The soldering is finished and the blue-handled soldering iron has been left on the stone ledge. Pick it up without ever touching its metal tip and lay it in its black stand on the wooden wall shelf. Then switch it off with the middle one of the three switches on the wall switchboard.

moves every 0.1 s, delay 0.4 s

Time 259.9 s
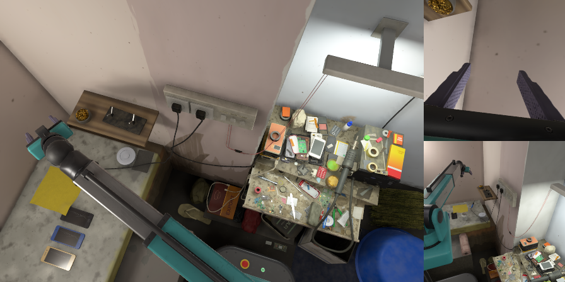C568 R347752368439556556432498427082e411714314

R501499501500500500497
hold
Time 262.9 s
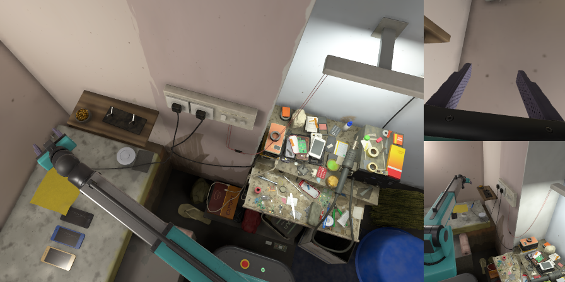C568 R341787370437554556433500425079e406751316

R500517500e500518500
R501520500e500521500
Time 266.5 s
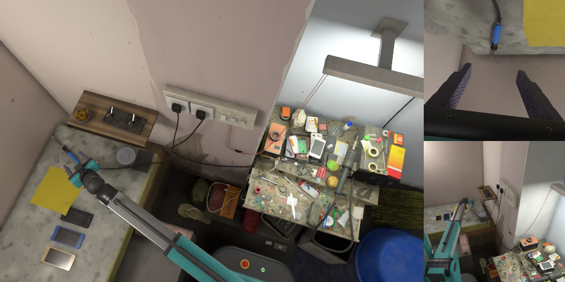C568 R341852370437554556433500425079e405816317

R478531521
R484530516
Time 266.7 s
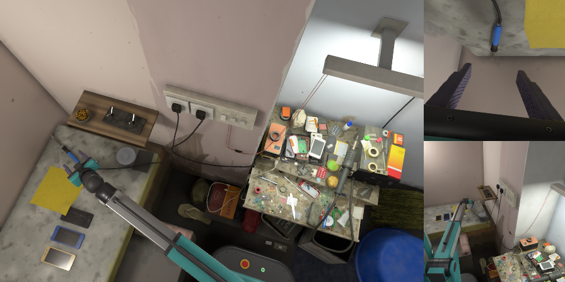C568 R337857374437554556433500426067e400820321

R489527511
R493523507
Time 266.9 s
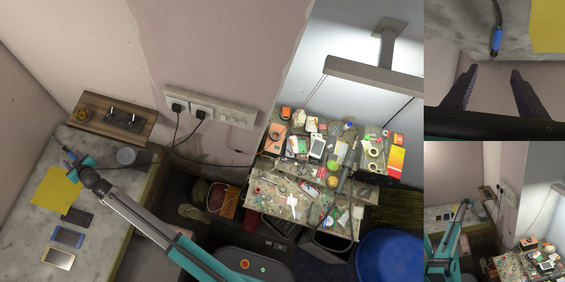C568 R331864379438555556433500426058e394826327

R495518505500500500497
R498510503500500500497
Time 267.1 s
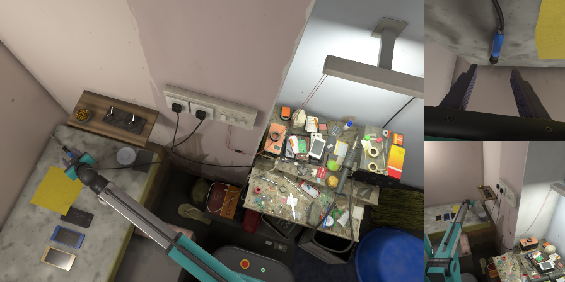C568 R327870383438556555433500426058e390831331

hold
R500500500500500500497
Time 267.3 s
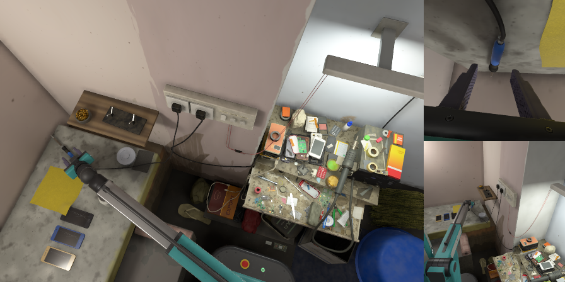C568 R325876385438556555433500425058e388836332

R500500500
hold
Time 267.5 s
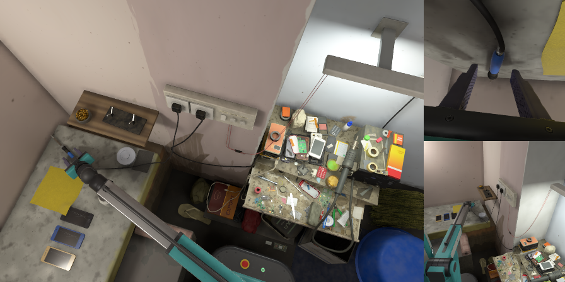C568 R324879386438556555433500425058e388838333

hold
R500501500
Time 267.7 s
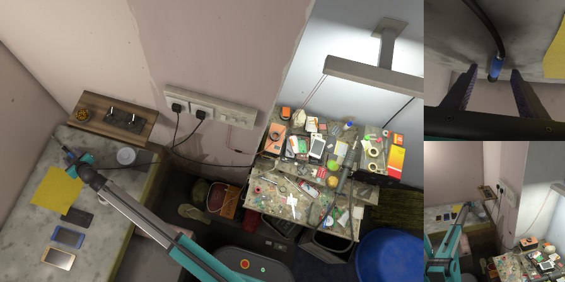C568 R324879386438556555433500425057e388838333

R500504500499500499500
R500506500
R500506500
R500500500
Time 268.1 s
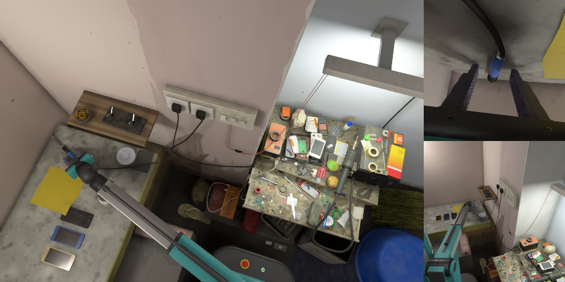C568 R324880386438556555433500425055e388838333

hold
hold
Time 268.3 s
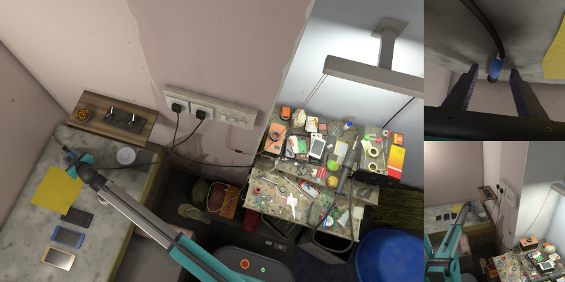C568 R324880386438556555433500425055e387838333

hold
hold
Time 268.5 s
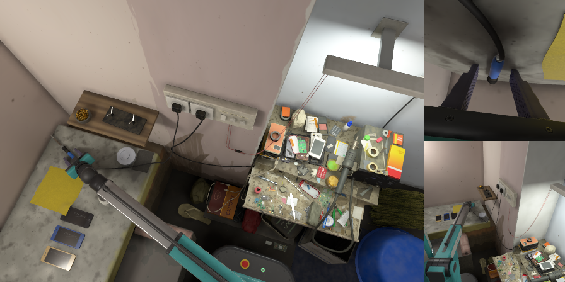C568 R324880386438556555433500425055e387838333

hold
R500499500500500500481
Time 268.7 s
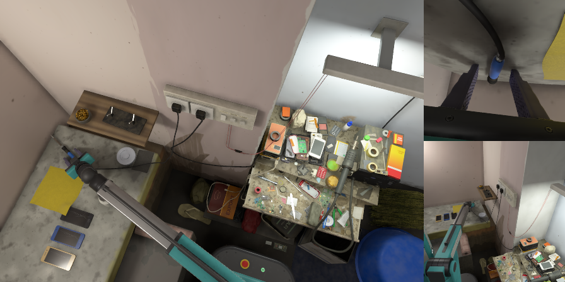C568 R324880386438556555433500425055e387838333

R500499500500500500460
R500499500500500500460
R500499500500500500460
R501499500500500500460
R501500500500500500474
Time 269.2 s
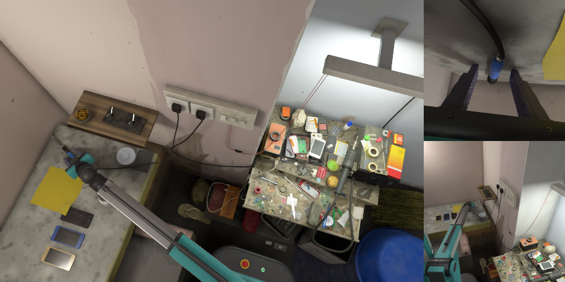C568 R324880386439557555433500425055e387838333

hold
hold
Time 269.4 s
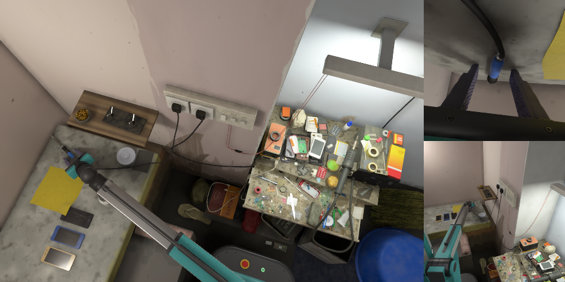C568 R324880386439557555433500425037e387838333

hold
hold
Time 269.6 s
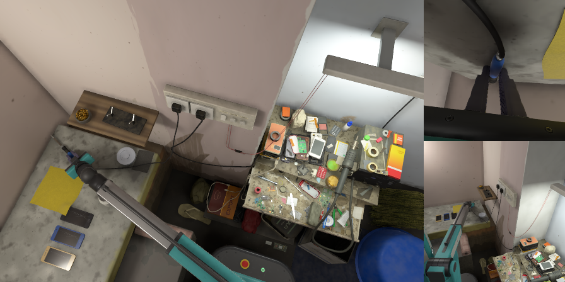C568 R324880386439557555433500425016e387838333

hold
R504488496
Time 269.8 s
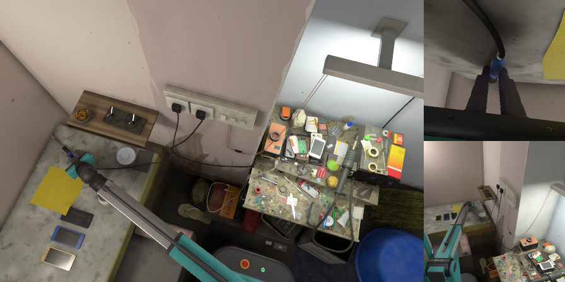C568 R324880386439556555433500425016e387838333

R509474493500499500500
R514464489
R517461489501499500500
